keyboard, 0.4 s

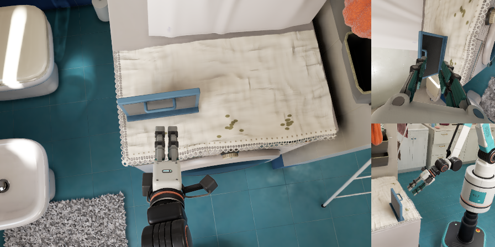R -39 726 111, -5 63 77, -3 77 -64, 40. Camera 884, 1 98 21, 100 -1 0

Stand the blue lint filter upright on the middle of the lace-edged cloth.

> a16 f1 w28 i8 q6 l2
